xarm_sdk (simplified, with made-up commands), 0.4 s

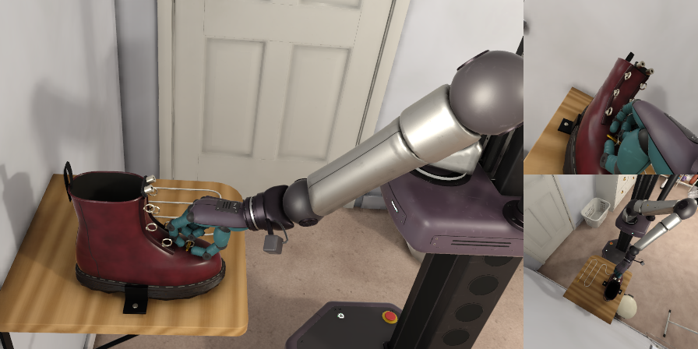R 540 147 84, 47 0 -88, 86 -20 46, 5, tips 17 32 106, 18 62 108, 6 44 74, -10 40 66, -22 39 60. Base. Camera 507 815 748, -10 -80 -59, -99 5 11
arm.set_servo_cartesian([540.3, 146.9, 84.3, 152.4, -5.4, 80.0])
arm.set_gripper_position(48)
arm.move_thumb(17.4, 32.2, 106.4)
arm.move_index(18.1, 61.6, 108.3)
arm.move_middle(6.4, 43.8, 74.1)
arm.move_ring(-10.1, 40.4, 65.9)
arm.move_little(-21.7, 39.0, 59.6)
base.move(0.0, 0.0, 0.0)

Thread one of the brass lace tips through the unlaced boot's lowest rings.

arm.set_servo_cartesian([538.4, 150.1, 85.7, 152.3, -5.4, 80.0])
arm.set_gripper_position(44)
arm.move_thumb(17.3, 32.8, 106.2)
arm.move_index(17.7, 61.8, 107.8)
arm.move_middle(6.4, 43.8, 73.8)
arm.move_ring(-10.1, 40.5, 65.7)
arm.move_little(-21.2, 39.1, 59.0)
base.move(-0.1, 0.1, 0.0)
